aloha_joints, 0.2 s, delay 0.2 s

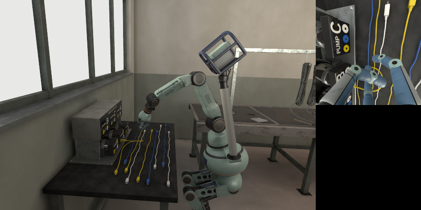R joints -16 8 100 -30 43 -116, 546 73 85, 38 -19 -91, -79 45 -42, 29, tips 0 29 103, 17 10 147, -17 9 147. Torso joints 45. Base. Camera 343 1421 599, 5 -97 -24, -100 -6 3
[-0.283, 0.134, 1.751, -0.524, 0.756, -2.029, 0.20, 0.000, 0.029, 0.103, 0.017, 0.010, 0.147, -0.017, 0.009, 0.147, 0.045, 0.000, 0.000, 0.000]

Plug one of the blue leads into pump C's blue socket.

[-0.139, 0.142, 1.731, -0.513, 0.827, -1.889, 0.20, 0.000, 0.029, 0.103, 0.017, 0.010, 0.147, -0.017, 0.009, 0.147, 0.045, 0.000, 0.000, 0.000]
